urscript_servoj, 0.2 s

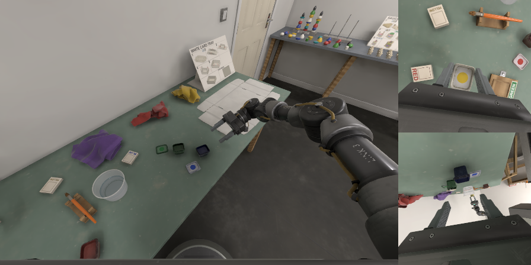R joints 81 17 -127 47 4 77 -118, 597 -85 106, -41 81 -43, -89 -45 0, 70. L joints 80 120 -100 105 -55 20 -142, 196 644 114, 33 -26 -91, -63 -78 0, 50. Torso joints 767. Base. Head 0 48. Camera 129 0 642, 67 0 -74, 0 -100 0
servoj([1.4082, 0.2929, -2.2115, 0.8157, 0.0707, 1.3398, -2.0544]) # right
rq_move(93) # right
servoj([1.3879, 2.0964, -1.7484, 1.8260, -0.9635, 0.3547, -2.4833]) # left
rq_move(140) # left
set_torso([0.767])
set_base([0.000, 0.000, 0.0000])
set_head([-0.0003, 0.8387])

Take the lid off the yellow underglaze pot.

servoj([1.4092, 0.2933, -2.2120, 0.8182, 0.0706, 1.3379, -2.0543]) # right
servoj([1.3880, 2.0964, -1.7491, 1.8247, -0.9631, 0.3553, -2.4846]) # left
rq_move(162) # left
set_base([0.000, 0.000, 0.0087])
